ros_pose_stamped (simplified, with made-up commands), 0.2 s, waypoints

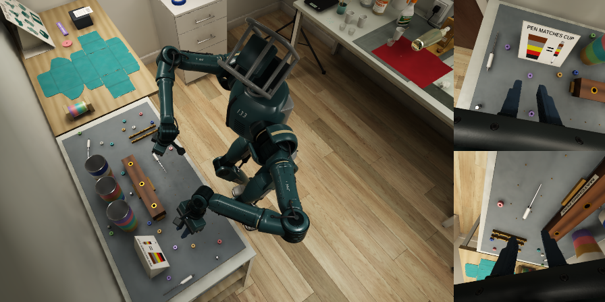R 463 -21 187, 24 -35 -91, 62 78 -13, 38. L 461 366 184, 49 12 -86, 26 -97 1, 26. Base. Camera 408 753 1287, -17 -51 -84, -95 32 -1
right_pose: {position: {x: 0.4625, y: -0.0209, z: 0.1869}, orientation: {x: 0.308, y: 0.926, z: -0.129, w: 0.174}}
right_gripper: {position: 0.0383}
left_pose: {position: {x: 0.4606, y: 0.3657, z: 0.1840}, orientation: {x: -0.957, y: -0.125, z: -0.258, w: 0.030}}
left_gripper: {position: 0.0256}
base: {forward: 0.0000, left: 0.0000, turn_left: 0.000}

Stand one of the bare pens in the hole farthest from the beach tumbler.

right_pose: {position: {x: 0.4814, y: -0.0589, z: 0.1069}, orientation: {x: 0.484, y: 0.806, z: -0.201, w: 0.275}}
right_gripper: {position: 0.0258}
left_pose: {position: {x: 0.4611, y: 0.3659, z: 0.1831}, orientation: {x: -0.957, y: -0.125, z: -0.258, w: 0.030}}
base: {forward: 0.0003, left: 0.0001, turn_left: 0.000}
